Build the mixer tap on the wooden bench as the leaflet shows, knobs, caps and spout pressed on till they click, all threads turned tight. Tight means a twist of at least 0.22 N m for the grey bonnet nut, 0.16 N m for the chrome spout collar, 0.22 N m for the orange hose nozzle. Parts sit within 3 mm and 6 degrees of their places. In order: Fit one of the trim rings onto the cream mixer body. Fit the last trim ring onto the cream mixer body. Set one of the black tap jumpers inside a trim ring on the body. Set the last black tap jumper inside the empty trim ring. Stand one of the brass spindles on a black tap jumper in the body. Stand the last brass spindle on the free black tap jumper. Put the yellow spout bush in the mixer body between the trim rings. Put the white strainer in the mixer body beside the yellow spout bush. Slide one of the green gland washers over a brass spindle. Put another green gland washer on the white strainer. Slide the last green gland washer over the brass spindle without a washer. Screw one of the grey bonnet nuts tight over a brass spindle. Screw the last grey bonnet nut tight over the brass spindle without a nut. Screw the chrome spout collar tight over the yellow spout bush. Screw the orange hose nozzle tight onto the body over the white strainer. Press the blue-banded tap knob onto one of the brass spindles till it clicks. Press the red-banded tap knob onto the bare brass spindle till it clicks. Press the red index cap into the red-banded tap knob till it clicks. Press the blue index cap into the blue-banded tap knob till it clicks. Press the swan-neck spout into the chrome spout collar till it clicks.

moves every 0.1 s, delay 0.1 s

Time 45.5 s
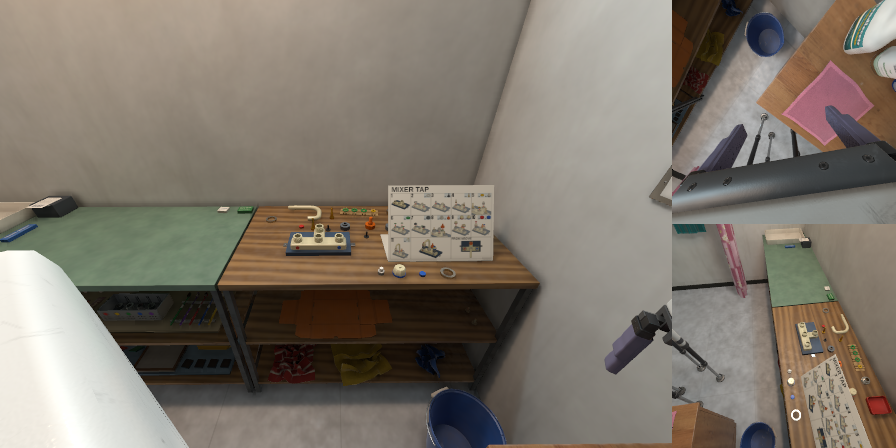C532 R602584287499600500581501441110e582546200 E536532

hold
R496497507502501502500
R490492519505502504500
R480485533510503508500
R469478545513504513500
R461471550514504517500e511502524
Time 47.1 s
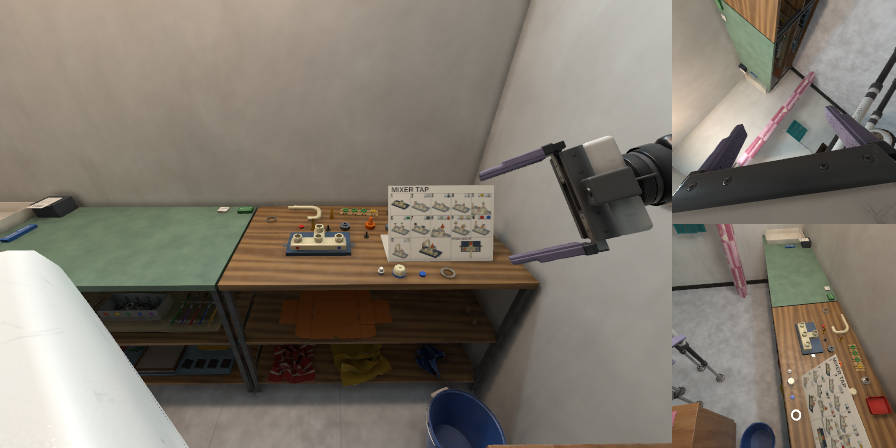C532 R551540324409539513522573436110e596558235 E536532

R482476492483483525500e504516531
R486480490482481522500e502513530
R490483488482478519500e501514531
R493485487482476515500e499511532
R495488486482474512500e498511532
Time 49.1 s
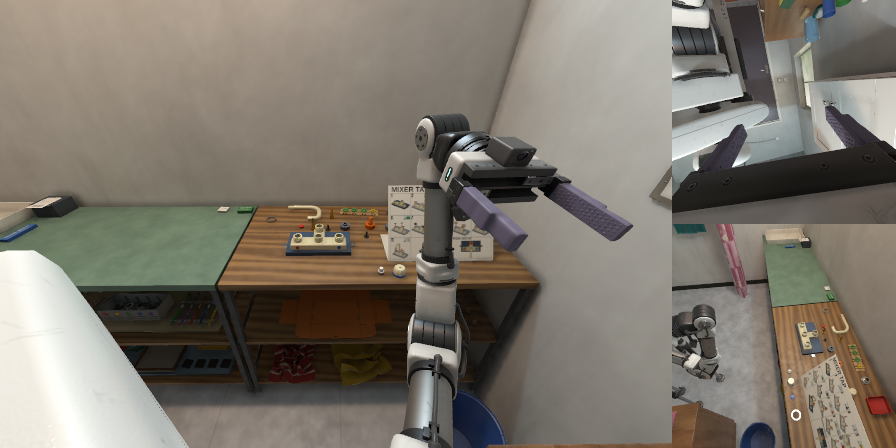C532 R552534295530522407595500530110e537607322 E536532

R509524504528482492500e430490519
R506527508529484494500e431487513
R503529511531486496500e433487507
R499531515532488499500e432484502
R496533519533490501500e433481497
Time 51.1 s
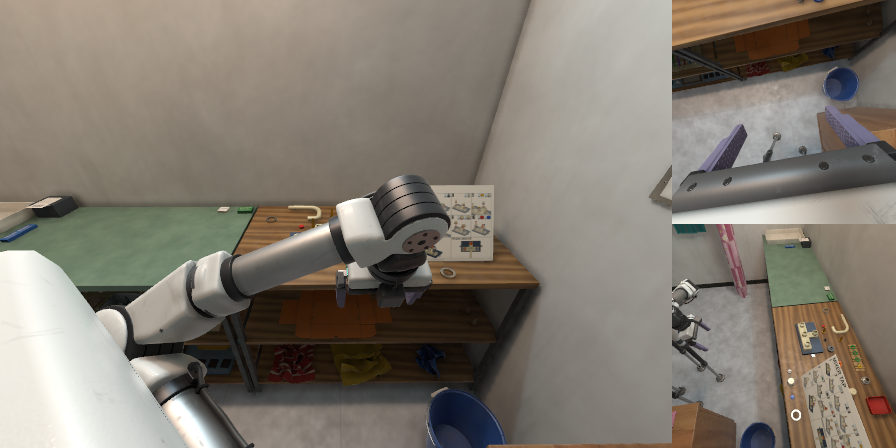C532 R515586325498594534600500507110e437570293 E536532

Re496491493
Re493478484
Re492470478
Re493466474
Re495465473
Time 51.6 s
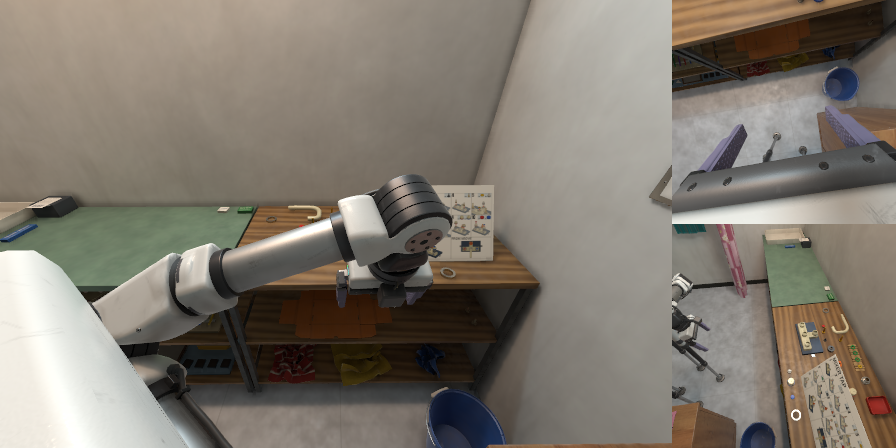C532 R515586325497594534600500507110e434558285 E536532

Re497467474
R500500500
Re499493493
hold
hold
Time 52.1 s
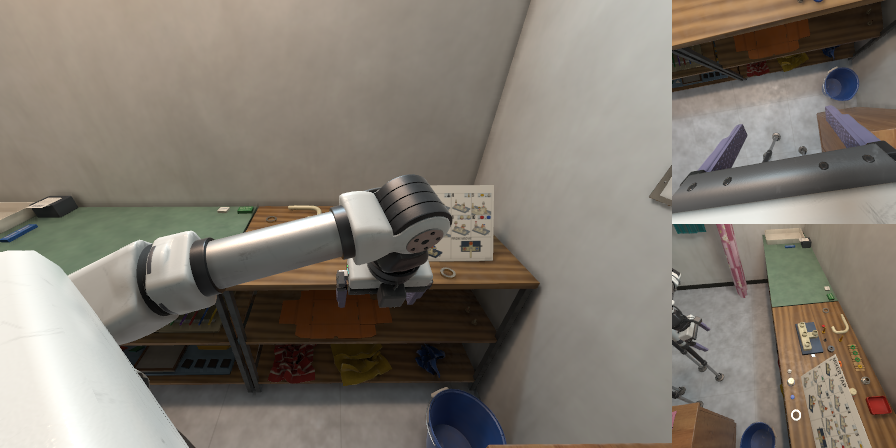C532 R515586325498594534600500507110e433549277 E536532

R500500500
hold
B503501502
B509504505
B517508509
B525511513
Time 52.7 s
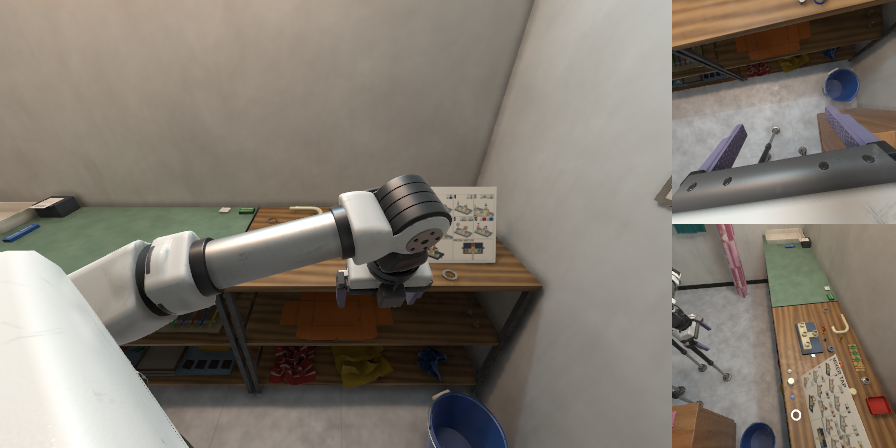C532 R515586326498594534600500507110e433549278 E536532

B533514517
B539518521
B545521525
B551523528
B555525530
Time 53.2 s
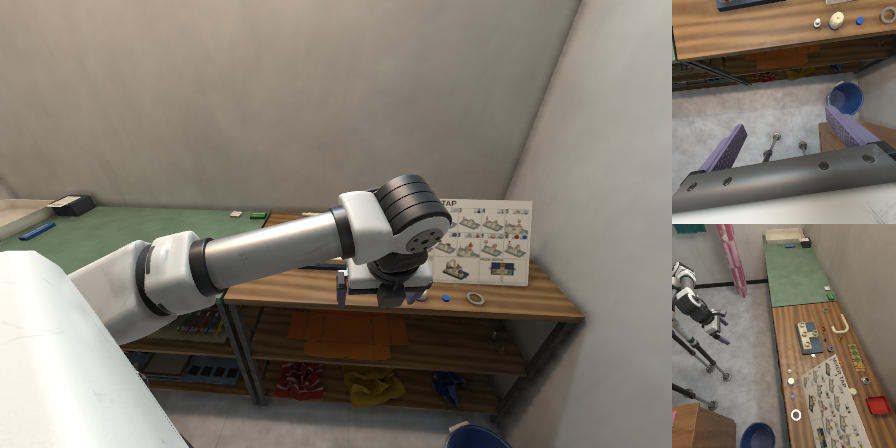C532 R515586326498594534600500507110e434549278 E536532

B559528532
B562529534
B564530535
B565531536
B565531536
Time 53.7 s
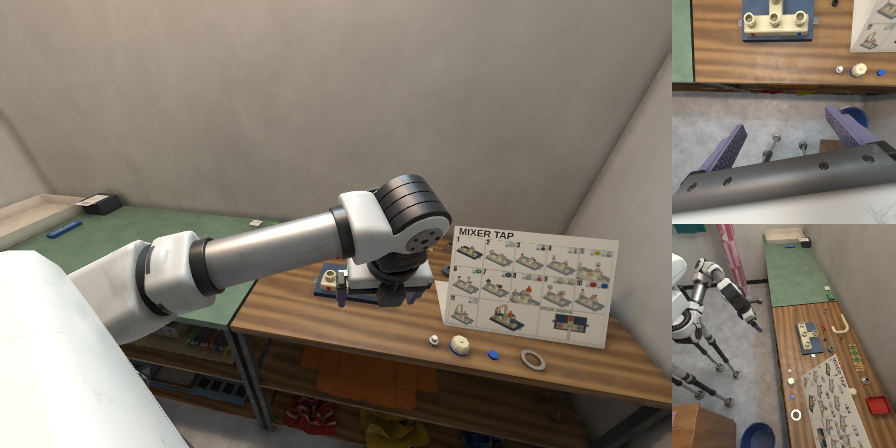C532 R515586326498594534600500507110e434549274 E536532

B564530535
B563529534
B560528533
B557527531
B552524529
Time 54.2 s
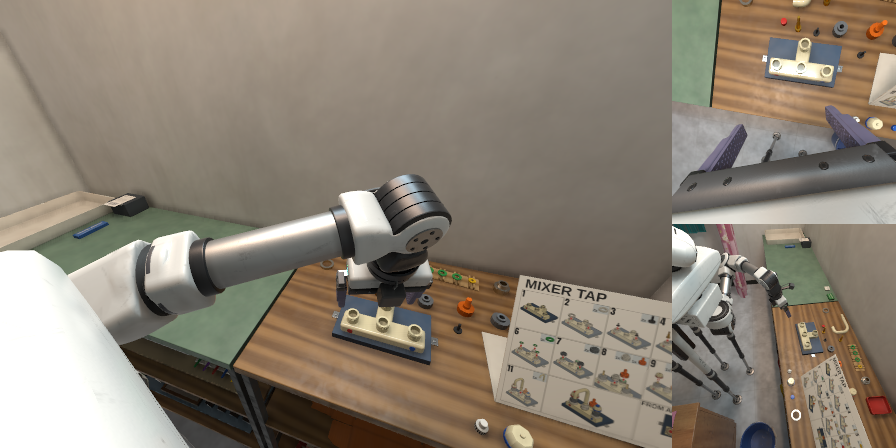C532 R515586326498594534600500507110e433549277 E536532

B547522526
B542519522
B535516519
B528512515
B520509511
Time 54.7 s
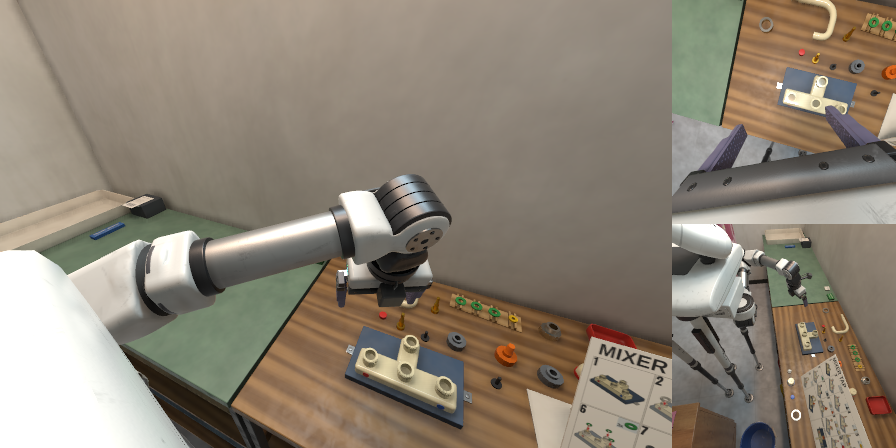C532 R515586325498594534600500507110e433549277 E536532

B513506507
hold
hold
hold
hold
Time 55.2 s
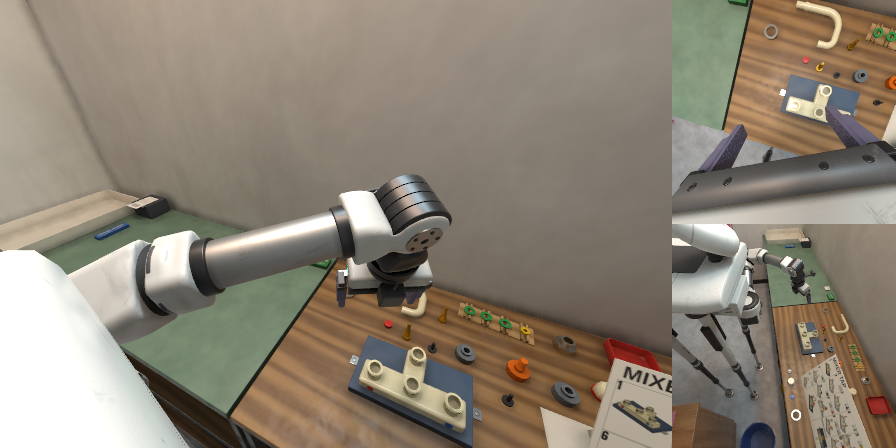C532 R515586326498594534600500507110e433549278 E536532

hold
E498501
E481510
E453524
E424539
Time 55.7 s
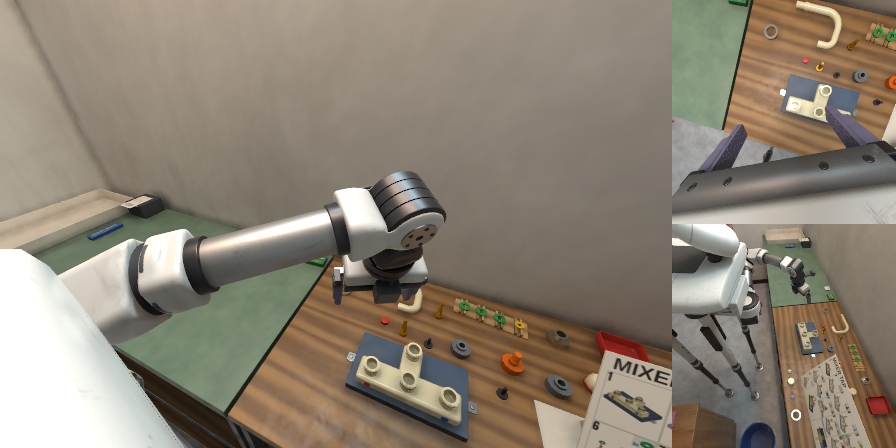C534 R508585327495594534599500514110e430549273 E532534

E410545
E420541
E448526
hold
hold
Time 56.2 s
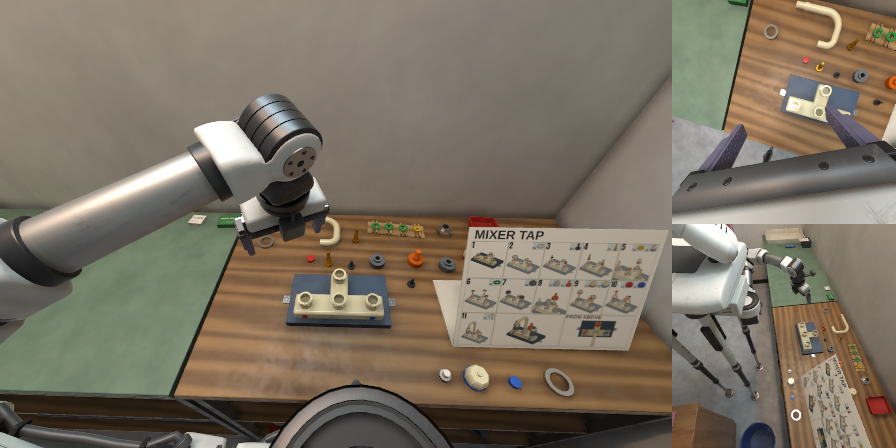C544 R472581326484594530588500548110e418544248 E512544

hold
hold
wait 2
R496500507499501500460
R492501515498501499460
R485506527497502498460
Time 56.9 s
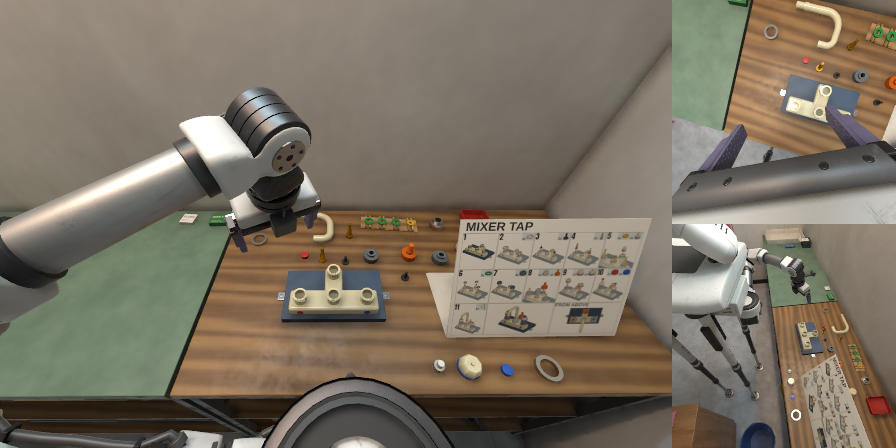C544 R470581328484594529588500548109e418545249 E511545

R480512536496503497466
R477520540495504497500
R477526540495504498500
R479531538496504498500
R480534536496504498500
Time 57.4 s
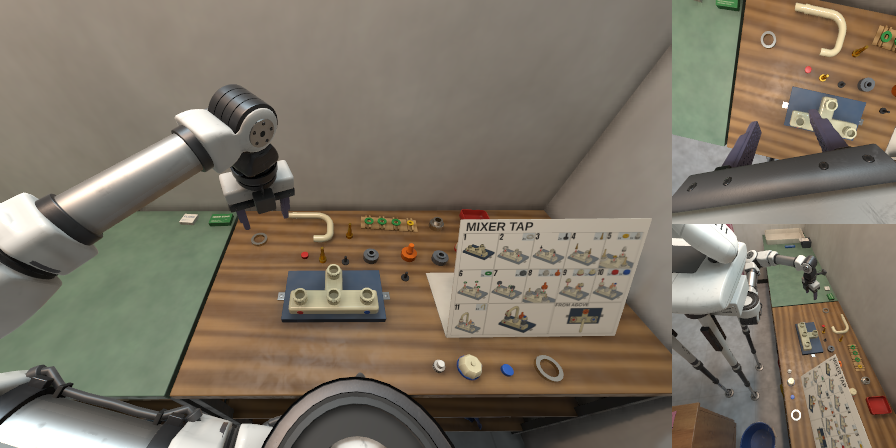C545 R459590346490597522590500543068e417552262 E511545

R481537535496504498500
R481539533496504499500
R482541532496503499500
R482541531496503498500
R483541531496503498500
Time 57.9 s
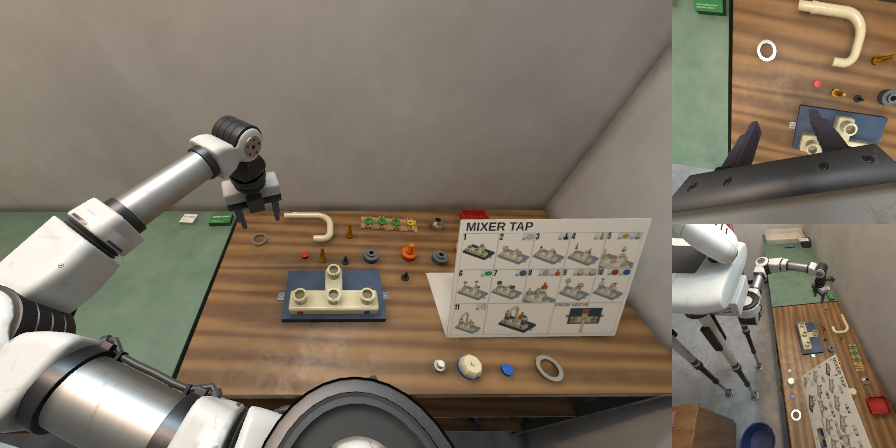C545 R449611364495599514593499537068e418564275 E511545

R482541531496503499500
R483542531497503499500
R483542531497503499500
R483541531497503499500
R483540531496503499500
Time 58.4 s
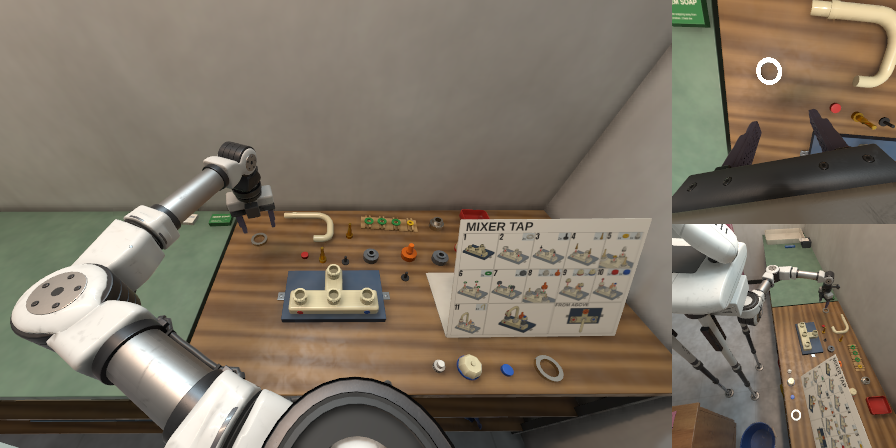C545 R440633380499600506595499531068e424575290 E511545

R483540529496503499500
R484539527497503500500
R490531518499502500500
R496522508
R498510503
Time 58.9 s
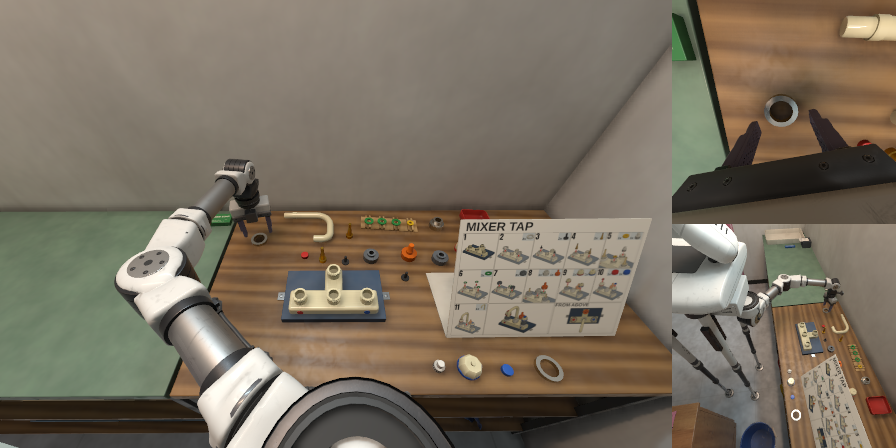C545 R433651392501600500596499527068e432583302 E511545

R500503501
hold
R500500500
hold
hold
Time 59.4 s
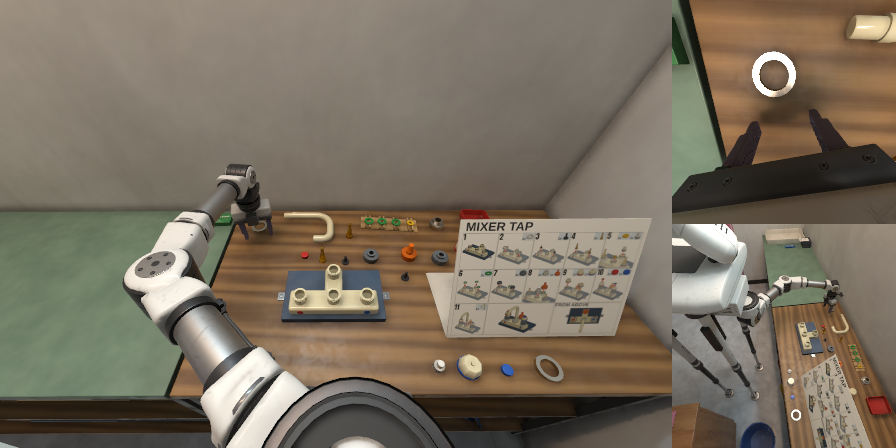C545 R432654392501600501596499527068e433584303 E511545

hold
R499498506501500500500
R498496514503500501500
R496493525507500502500
R493491535510500503500
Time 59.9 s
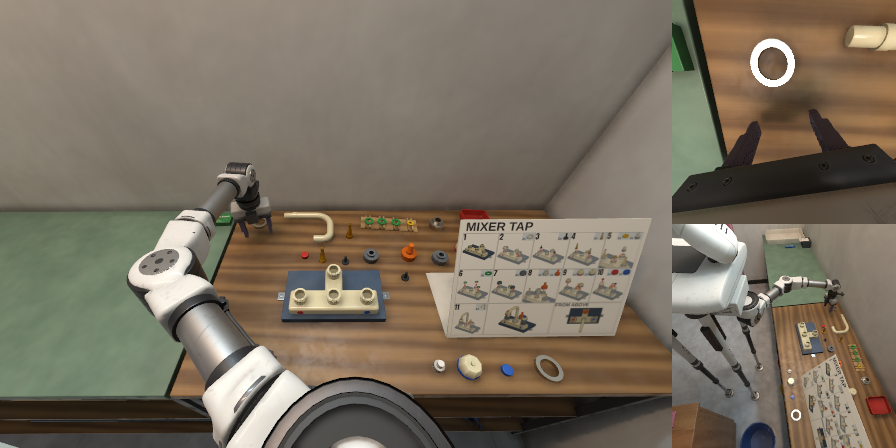C545 R432653396500600504596499527068e435584305 E511545

R493492539510500503500
R494497536508500502500
R496505524505500501500
R498510510
R499508502
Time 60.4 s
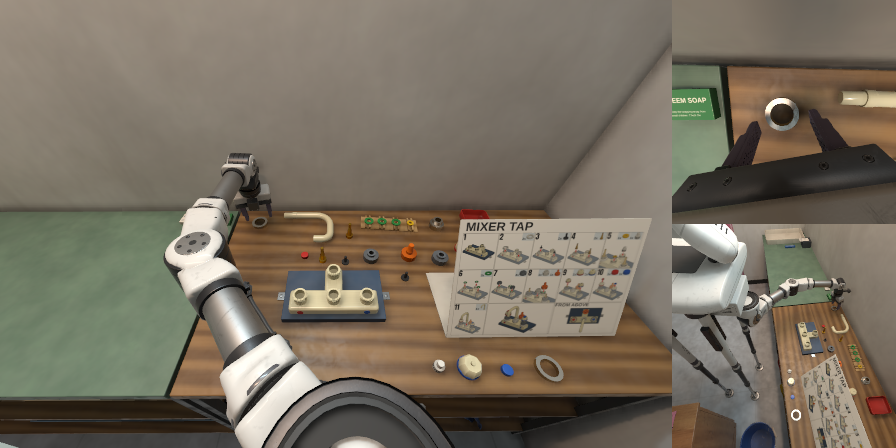C545 R428652412496599517596499527068e444585314 E511545

hold
hold
R500500500
R500501500
R498505499
R497510497
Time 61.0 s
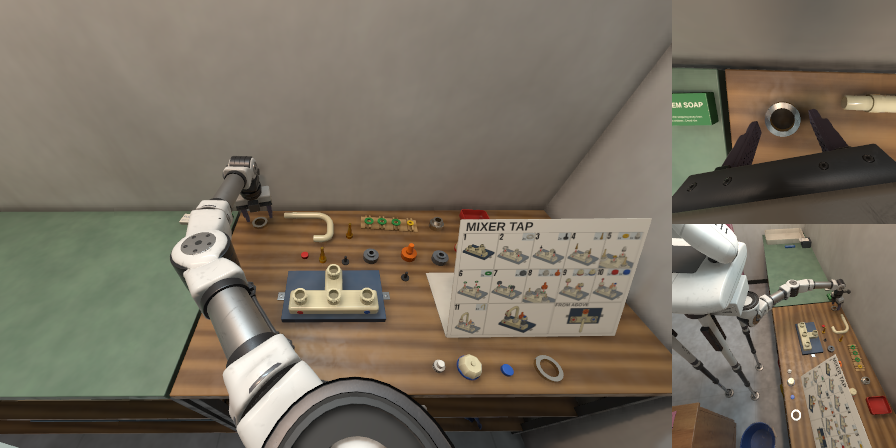C545 R428654412496598517596499527068e444586314 E511545

R498513497
R499512499
R500507500
R500503500
hold
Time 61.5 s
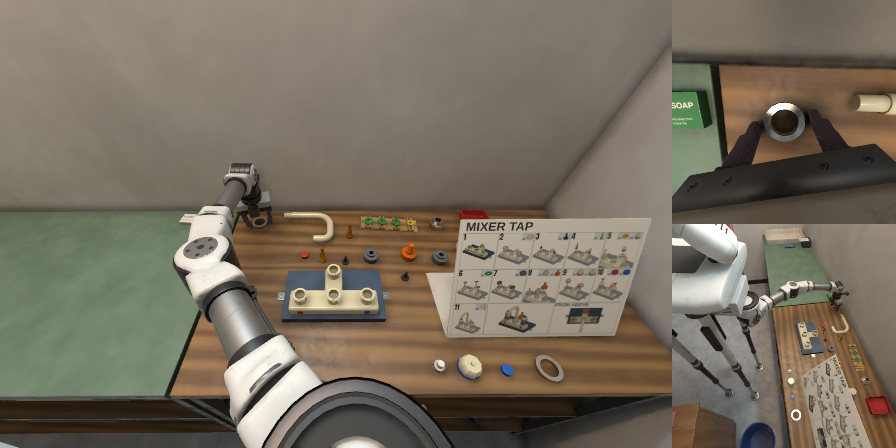C545 R428659412496598517596499527068e444588313 E511545

R500500500500500500460
R500500500500500500460
R500500500500500500460
R500500500500500500460
R500500500500500500490
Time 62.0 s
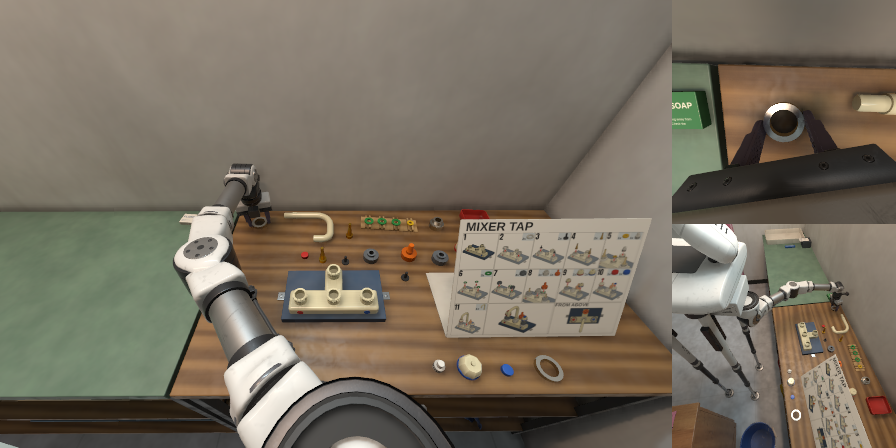C545 R427659412496598517596499527053e444588313 E511545

R500500500500500500490
R500500500500500500490
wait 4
R500492500
R502483497
R509478484500501500500
R518479468500503500500
R524482457500504500500
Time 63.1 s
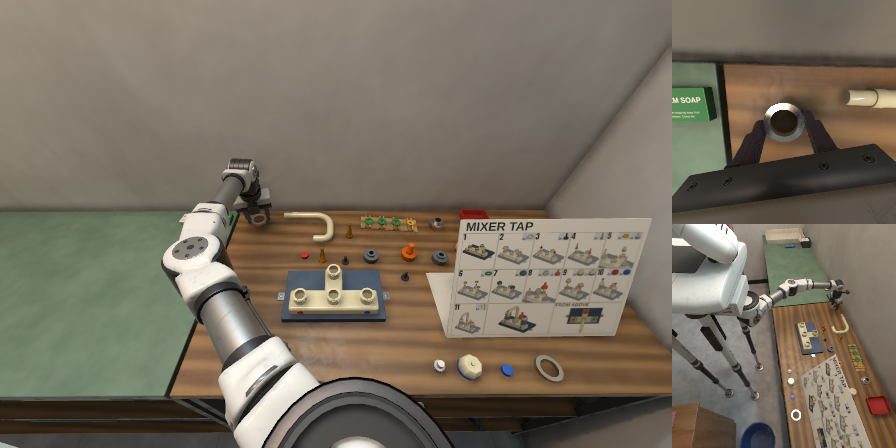C545 R430652407496598518596499526052e435584305 E511545

R526484453499505500500
R527486452499505499500e473494461
R528486452499504499500
R528486453499504499500
R527486452499505499500
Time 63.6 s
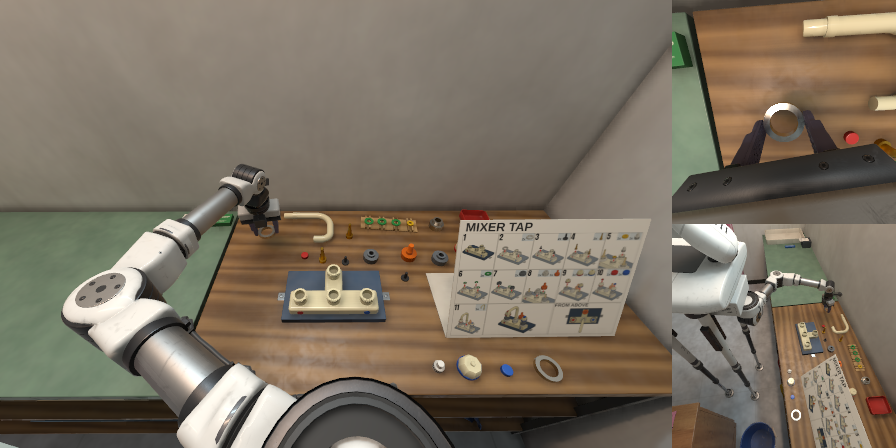C545 R443644386497598518598500519052e423580288 E511545

R527487452499505499500
R527487452499505500500
R528488452499505500500
R528489452500505499500
R528491452500504499500
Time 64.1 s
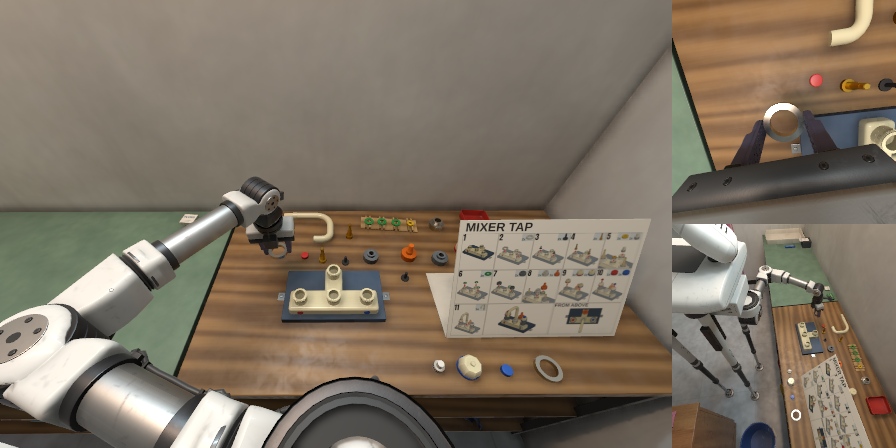C545 R459637358498598518600500510052e415574268 E511545

R528492452499504499500e495497476
R528494453499504500500e495498477
R526497456499504500500e496500480
R519502467499503500500e498499487
R511506481e498501492
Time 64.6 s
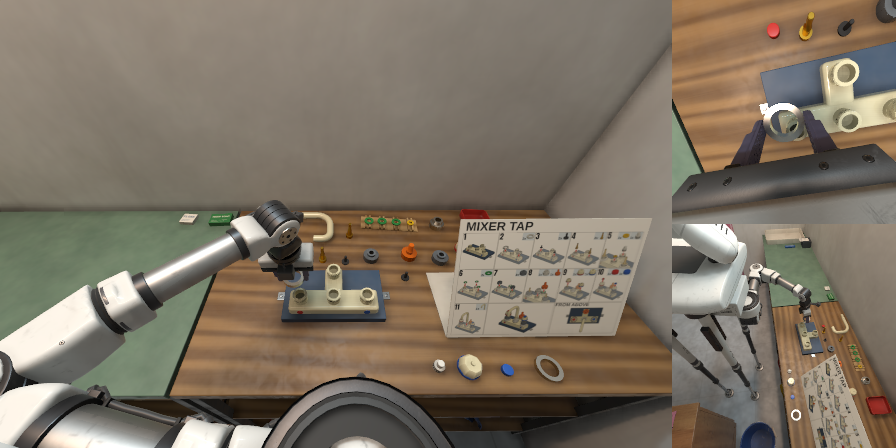C545 R473633334500598518600500502052e413572257 E511545

R505506492
hold
hold
hold
R499504500
R499509500
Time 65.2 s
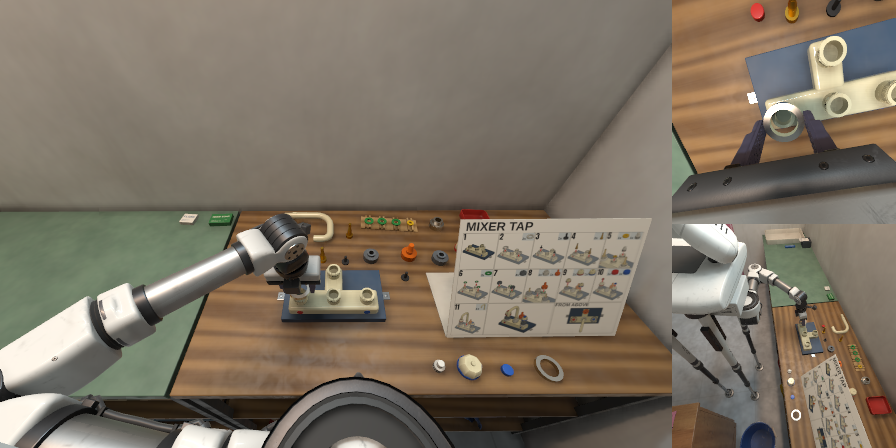C545 R475635331500598518600500502052e412573257 E511545

R499513500
R499514500
R500514500
R500513500
R500512500
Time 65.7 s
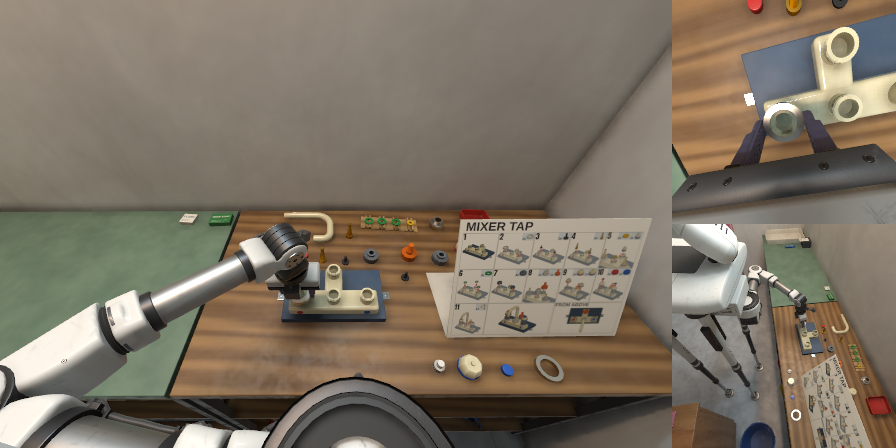C545 R475642331500598518600500502052e412576257 E511545

R500510500
R500506500
hold
hold
R500500500500500500511
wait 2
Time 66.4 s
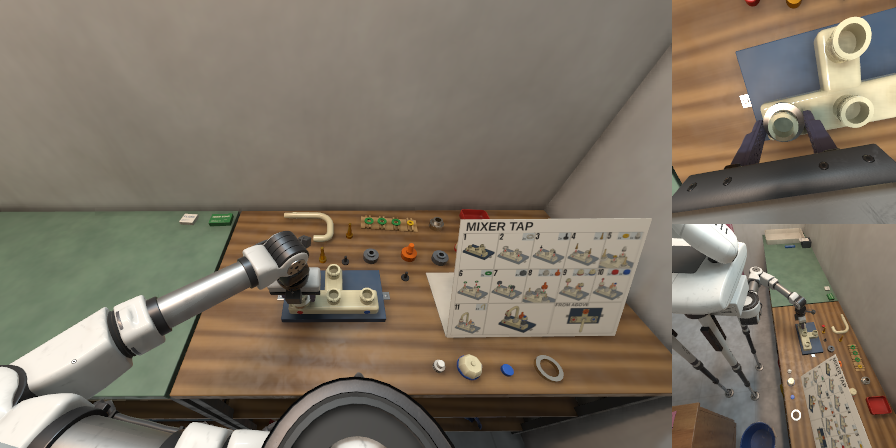C545 R475646331500598518600500502052e412577257 E511545

hold
hold
hold
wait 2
R500492500
R502483500500500500505
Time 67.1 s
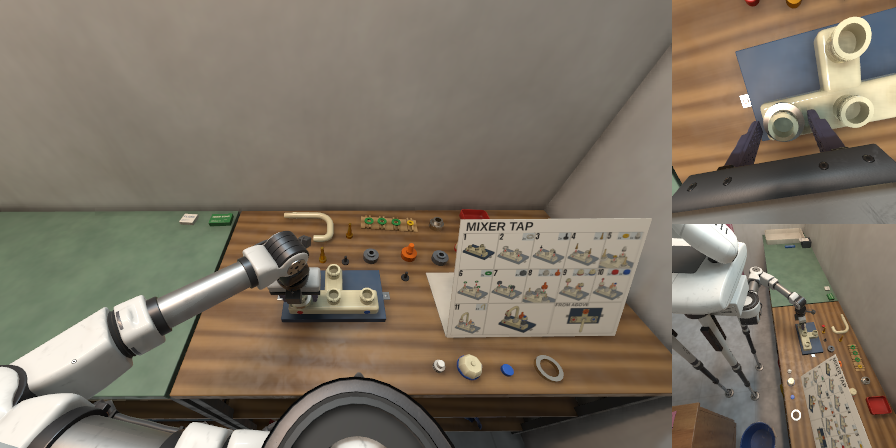C545 R475644331500598518600500502063e412577257 E511545

R513477497e501492507
R527477493
R541486489499500500500
R549495487498500500500
R553501486498500500500
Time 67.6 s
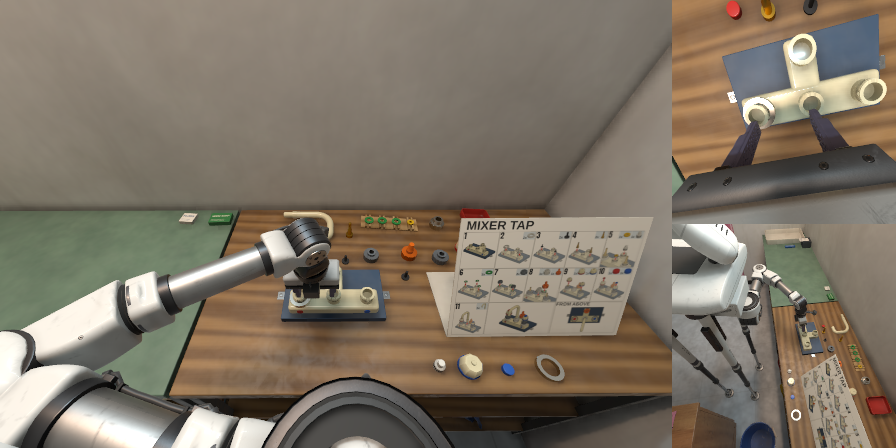C545 R491635327500599516600500502068e415572270 E511545

R553503487498500500500e520503556
R553503486e527506558
R553504486498500500500
R553505486498500500500
R553505487498500499500
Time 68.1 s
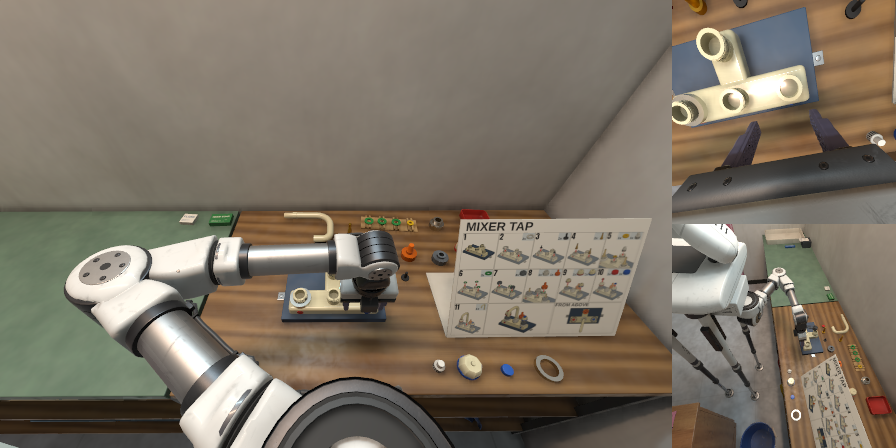C545 R517637321500599513600500502068e426574295 E511545

R553505487498501499500
R553505487e554509548
R553506487498500500500e558510543
R553507486
R553507486498500500500
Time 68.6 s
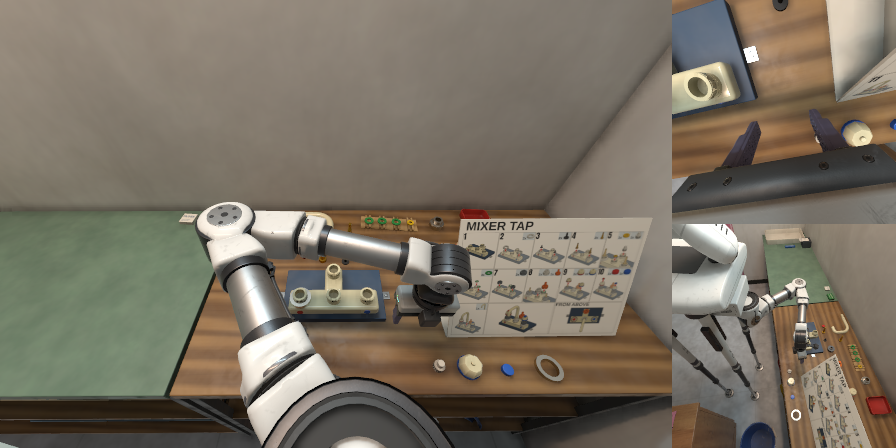C545 R548640313500600510600500502068e460577325 E511545

R553507486e561510525
R553507486498500499500e561513518
R553507487498500499500
R553507487
R553507487499500499500
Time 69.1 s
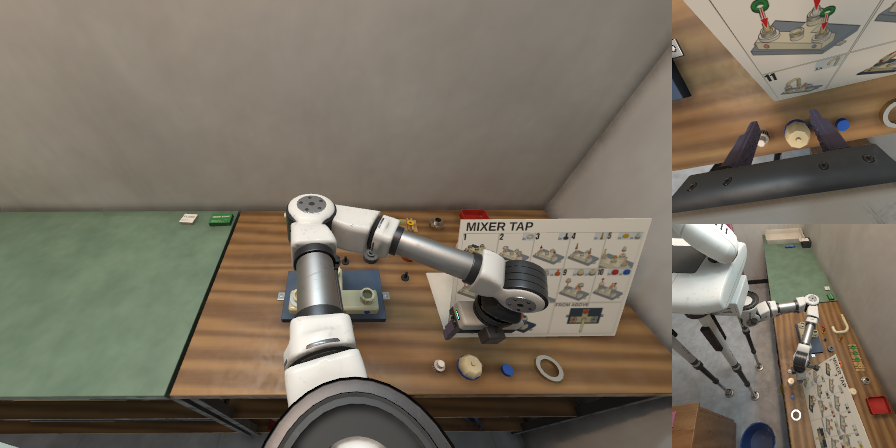C545 R576645306500600506600500502068e493582335 E511545

R553507486498500499500
R553507486
R553507487498500500500e554508493
R553506487e551509490
R552507487498500499500
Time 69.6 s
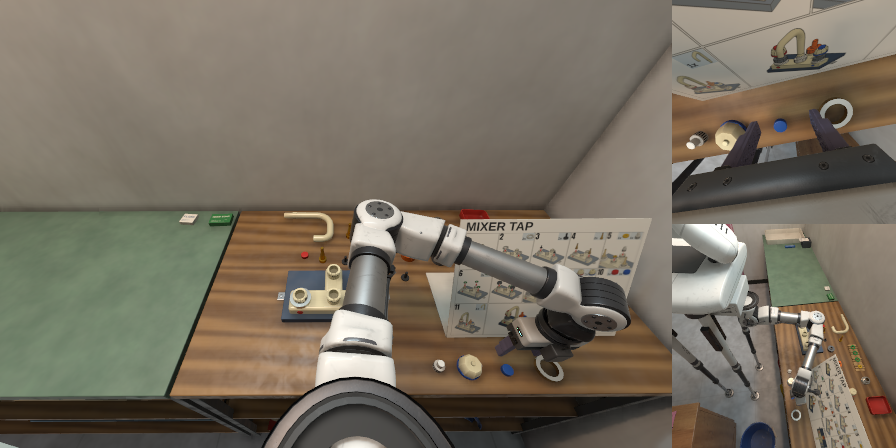C545 R605649299499600503600501502068e523586333 E511545

R547508488
R532512493
R515514497500501499500
R504510500
hold
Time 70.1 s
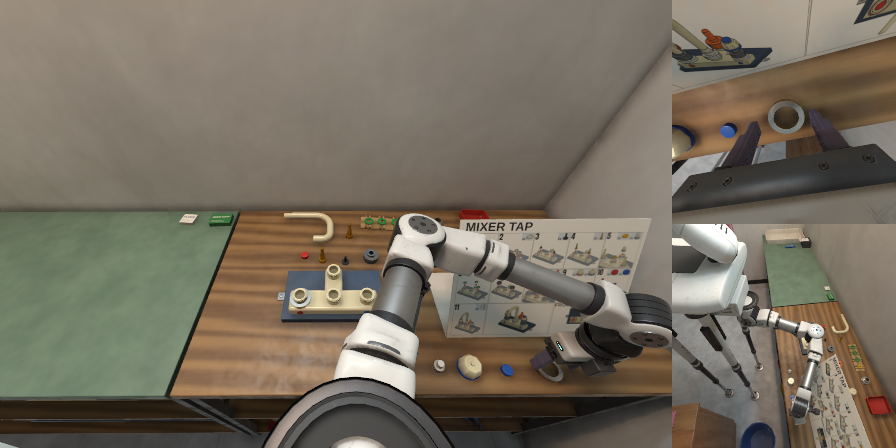C545 R619654296500600501600500502068e536589328 E511545

hold
hold
R501504498
R502508497
R502511498
R500510500
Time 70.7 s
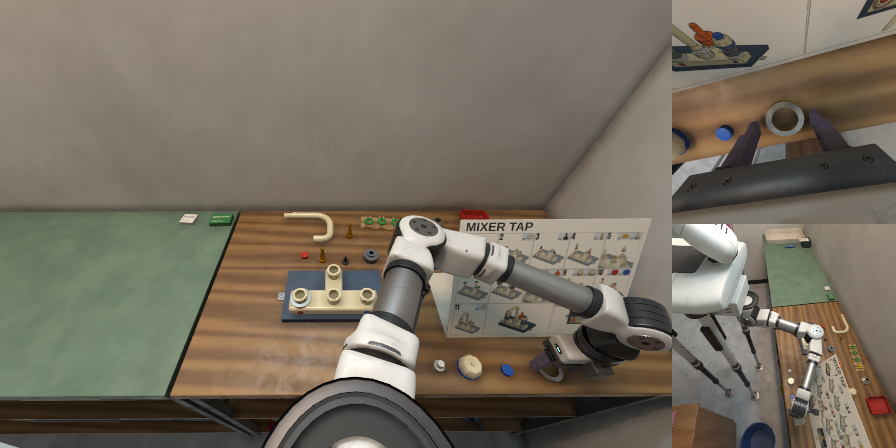C545 R620657295500600501600500501068e537591328 E511545

R499506500
R500502500
hold
R500500500500500500460
R500500500500500500460
R500500500500500500460
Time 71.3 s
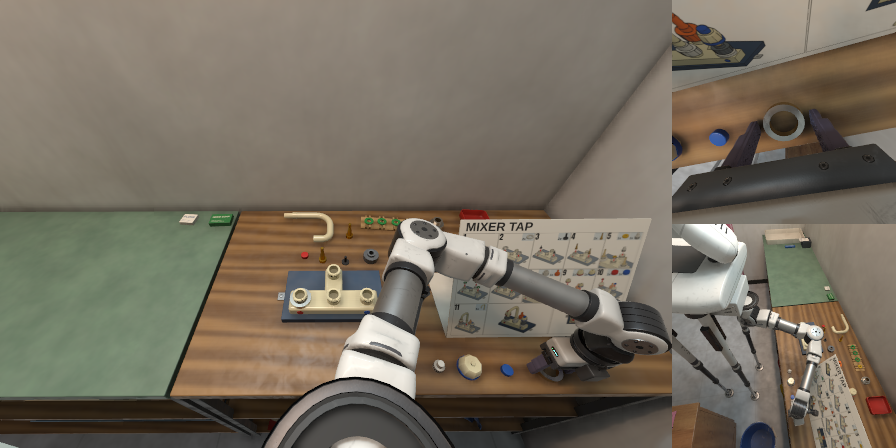C545 R620659295500600501600500501067e537591327 E511545

R500500500500500500460
R500500500500500500490
R500500500500500500490
R500500500500500500490
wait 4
R500493500
R497485501
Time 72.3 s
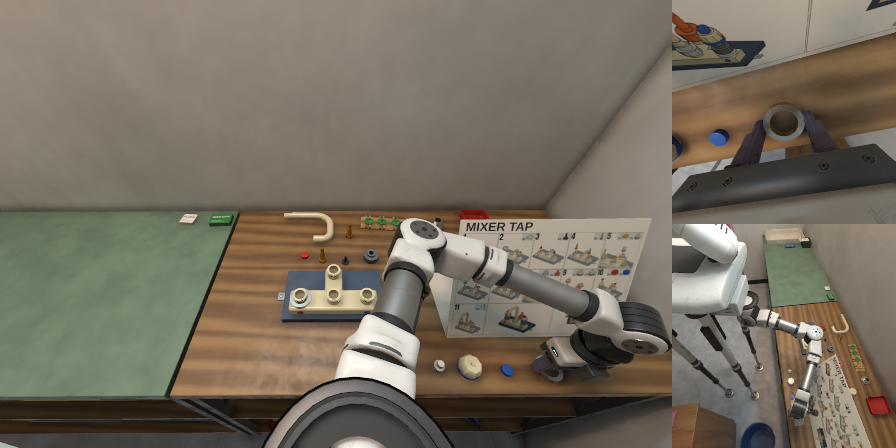C545 R620658295500600501600500501053e537591328 E511545

R485478506
R471475511
R461476514e460492514
R456479516
R454481517
